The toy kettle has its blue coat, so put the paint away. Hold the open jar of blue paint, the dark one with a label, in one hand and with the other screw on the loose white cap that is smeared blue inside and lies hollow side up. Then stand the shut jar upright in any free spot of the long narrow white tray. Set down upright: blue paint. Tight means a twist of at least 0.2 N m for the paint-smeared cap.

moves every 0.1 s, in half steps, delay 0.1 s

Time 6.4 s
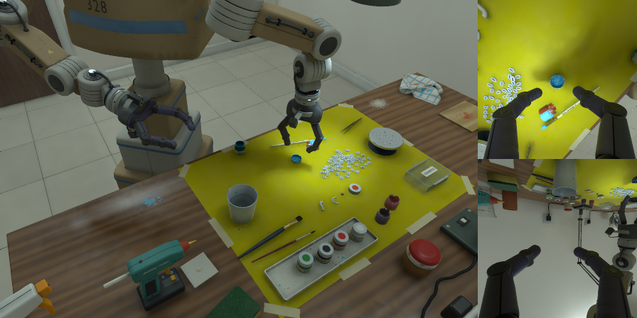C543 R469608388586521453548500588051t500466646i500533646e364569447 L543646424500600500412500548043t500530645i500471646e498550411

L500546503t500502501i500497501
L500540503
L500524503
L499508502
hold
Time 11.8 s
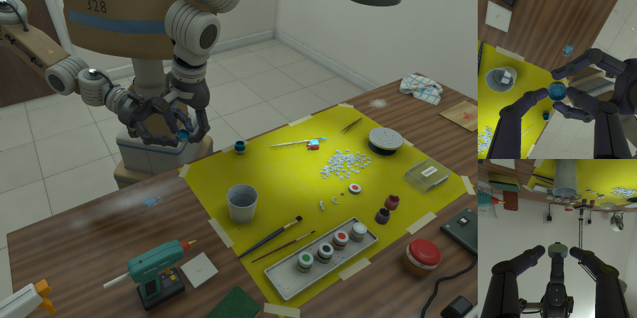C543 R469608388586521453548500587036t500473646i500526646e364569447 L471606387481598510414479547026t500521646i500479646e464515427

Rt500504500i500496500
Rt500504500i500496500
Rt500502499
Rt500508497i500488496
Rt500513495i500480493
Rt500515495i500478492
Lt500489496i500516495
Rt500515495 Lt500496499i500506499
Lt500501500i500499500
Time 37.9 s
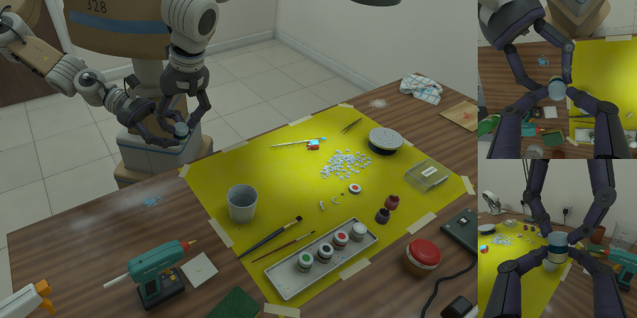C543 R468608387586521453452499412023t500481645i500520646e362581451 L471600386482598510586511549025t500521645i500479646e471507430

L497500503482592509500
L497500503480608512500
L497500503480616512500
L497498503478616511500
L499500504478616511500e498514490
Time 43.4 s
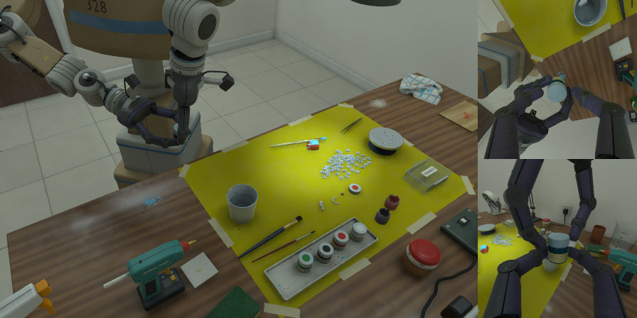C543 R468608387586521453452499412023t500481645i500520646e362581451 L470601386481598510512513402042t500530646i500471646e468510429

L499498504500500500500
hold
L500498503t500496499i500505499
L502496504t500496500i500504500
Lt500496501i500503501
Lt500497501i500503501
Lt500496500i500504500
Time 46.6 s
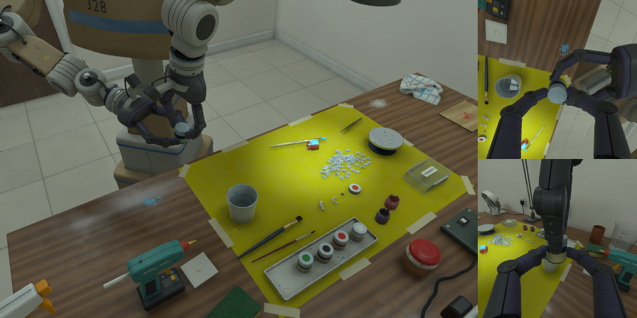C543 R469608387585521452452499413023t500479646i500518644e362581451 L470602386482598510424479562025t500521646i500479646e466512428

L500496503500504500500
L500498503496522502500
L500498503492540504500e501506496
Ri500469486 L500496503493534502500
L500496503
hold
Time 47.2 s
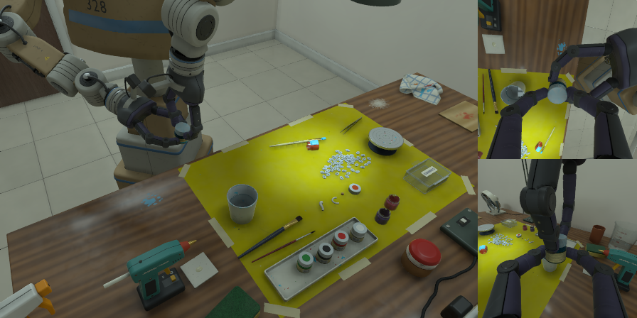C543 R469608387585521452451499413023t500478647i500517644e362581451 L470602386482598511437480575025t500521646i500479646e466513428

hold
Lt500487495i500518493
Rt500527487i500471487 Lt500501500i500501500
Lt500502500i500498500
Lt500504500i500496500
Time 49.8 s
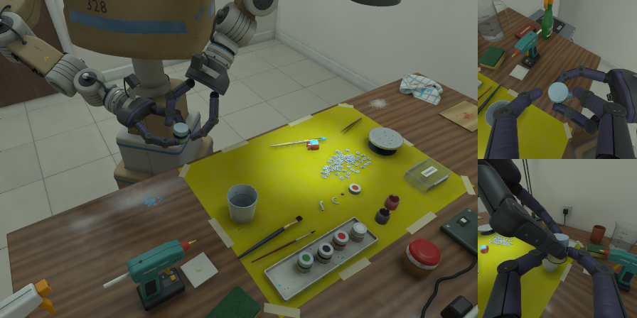C543 R468608387586521453452499412023t500480645i500520646e362581451 L471602387453569445414479547046t500531646i500469646e478508427

L498496506t500496500i500504500
Lt500496500i500504500
Rt500522490i500469486 Lt500496501i500504501
Lt500496500
Lt500495500i500505500
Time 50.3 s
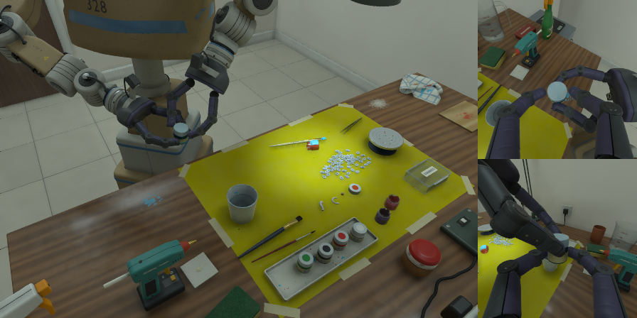C543 R468608387586521453452499412023t500480645i500520646e362581451 L471602387453569445414480547035t500526646i500475646e478507427

Lt500495500i500505500
Lt500499500i500503499
Lt500491497i500515495
Lt500483493i500526489
Rt500516494i500477491 Lt500479491i500531486
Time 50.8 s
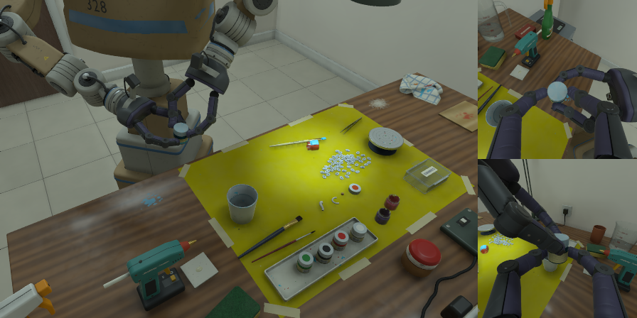C543 R468608387586521453452499412023t500480645i500520646e362581451 L471602387453569445414480547027t500522646i500479646e478507427

Rt500506498i500492498
Rt500499500i500501500 Lt500479492i500531486
Rt500497500i500503500
Rt500496500i500505500
Rt500489500i500511500
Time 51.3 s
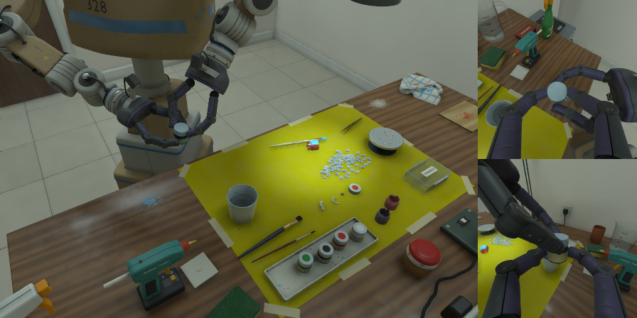C543 R468608387586521453452499412029t500477646i500522646e362581451 L471602387453569445414480547025t500521645i500479646e478507427

Ri500509500
Rt500494500
hold
hold
L502498501
L514500496
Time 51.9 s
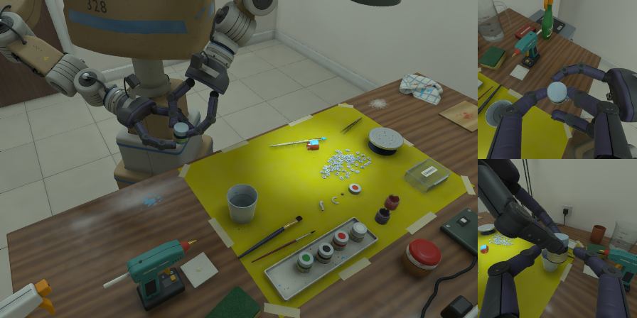C543 R468608387586521453452499412048t500467646i500532646e362581451 L471602387453569445414480547025t500521645i500479646e478507427

L531504484
L555514464500498500500e549520478
L573526448500496500500
L580544433501492498500
L576558422503486497500
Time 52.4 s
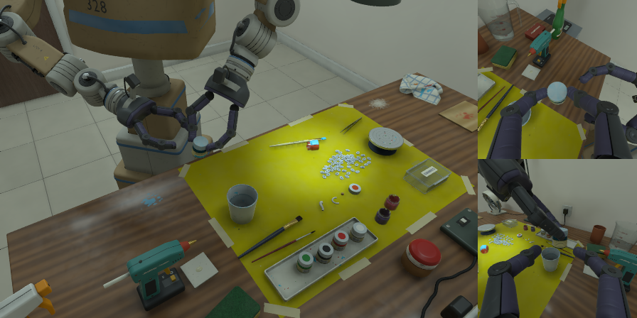C543 R468608387586521453452499412048t500467646i500532646e362581451 L481605380454569445414479546025t500521645i500479646e488511423

L571568416503484497500
L568568416500484497500
L569564417498484493500e508596468
L573560413494482488500e490604471
L573546410491484480500e482598478
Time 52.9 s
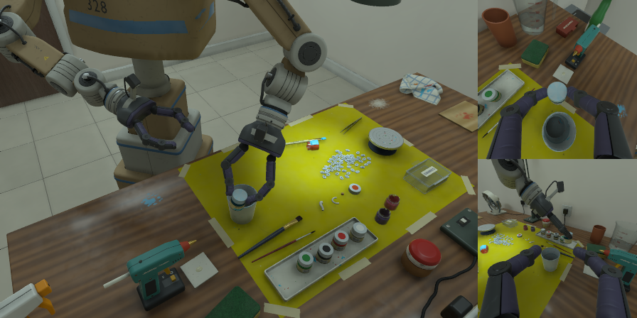C543 R469608387586521453452499412048t500467646i500532646e361581451 L503624357464572441408482534025t500521645i500479646e497531414

L576532410486486476500e497580485
L574530415486488479500
L569532424488490483500e536572501
L551530443492492491500e537564505
L528522466495494496500e532552505
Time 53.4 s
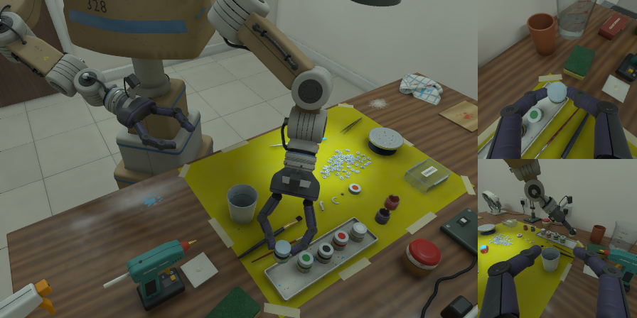C543 R468608387586521453452499412048t500467646i500532646e362581451 L523635335481571433403499526025t500521645i500479646e500551412

L511510486e517532504
Le509514502
L497496503
L497496503
L497498503
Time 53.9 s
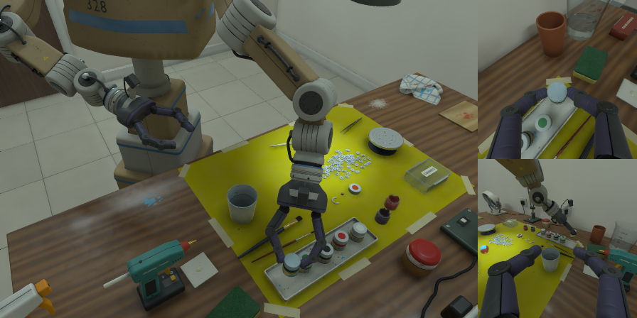C543 R468608387586521453452499412048t500467646i500532646e361581451 L525638332483571431403500524025t500521645i500479646e503557412

L497508503
L497522503e503530505
L499532504e505542507
L499536504
L497534503
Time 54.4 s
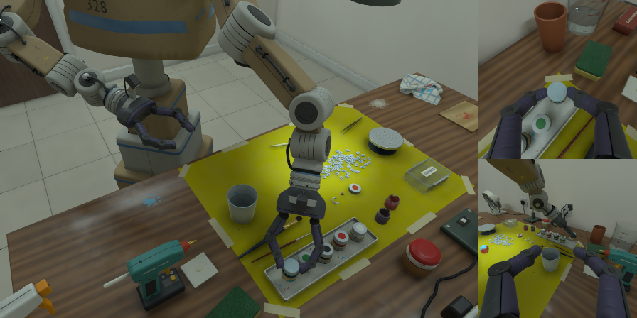C543 R468608387586521453452499412048t500467646i500532646e361581451 L526642331483571431403500524025t500521645i500479646e504562413

L496530505
L498526506
L499518504t500484494i500524491
L499510504t500495499i500509498
Lt500501500i500499500
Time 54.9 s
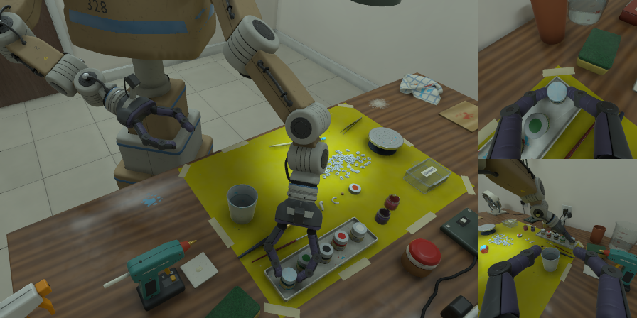C543 R468608387586521453452499412048t500467646i500532646e361581451 L526651331483571431403500524026t500521645i500479646e506569415

L498498506t500503500i500497500
Lt500505500i500495500
Lt500506500i500494500
L497494503t500504500
Li500498500
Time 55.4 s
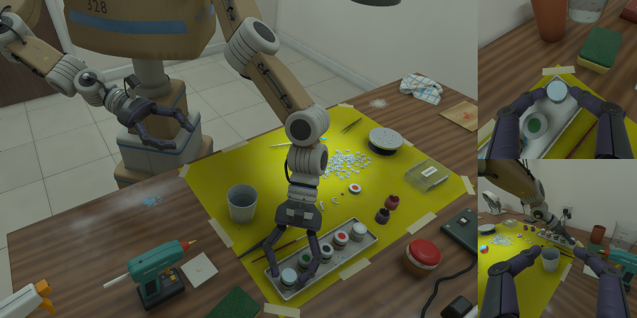C543 R468608387586521453452499412048t500467646i500532646e361581451 L526652332483571431403500524039t500528646i500473647e506570415

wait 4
L497492507
hold
hold
hold
L500480510
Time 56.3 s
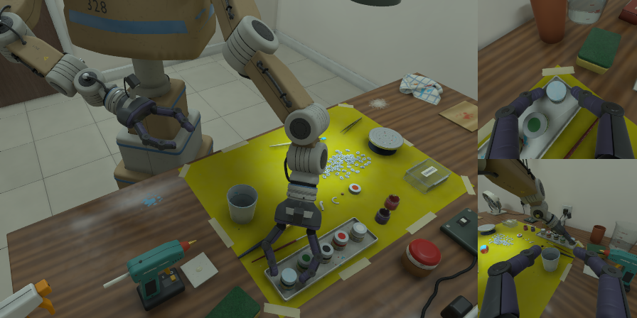C543 R468608387586521453452499412048t500467646i500532646e361581451 L525651332483571431403500524041t500529646i500471647e506569415

L502462517t500506500i500494500
L501442524t500510500i500491500
L505432532
L506420543502500501500i500495500
L507420549503500503500
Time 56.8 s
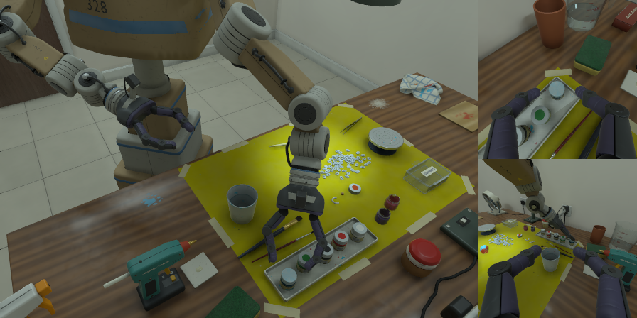C543 R468608387586521453452499412048t500467646i500532646e361581451 L526642336484570431403500523056t500537646i500464647e500561412

L503442544505500507500
L500472531505502509500
L499490520
L498494509502500504500
hold
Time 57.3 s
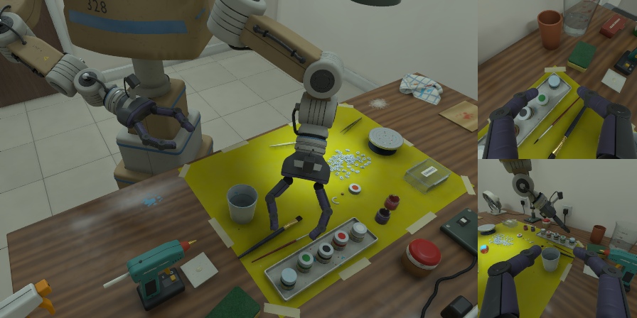C543 R469608387586521453452499412048t500467646i500532646e362581451 L527631344480572433403495524059t500539646i500462647e499553412

L497494503500500500500
hold
hold
hold
hold
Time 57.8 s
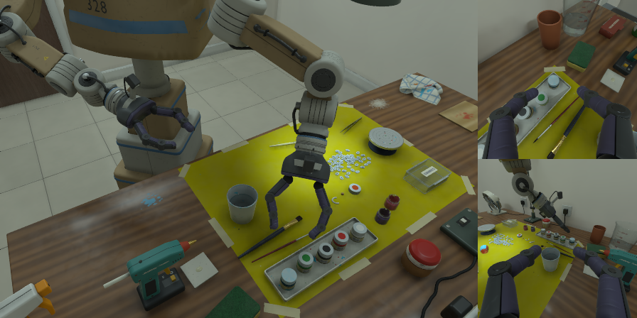C543 R468608387586521453452499412048t500467646i500532646e361581451 L527630345480572433403495523059t500539646i500462647e499552412

hold
hold
hold
hold
hold
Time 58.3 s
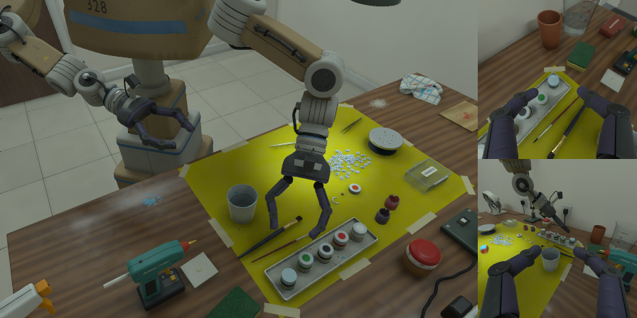C543 R468608387586521453452499412048t500467646i500532646e361581451 L527631345480572433403495523059t500539646i500462647e499552412

done
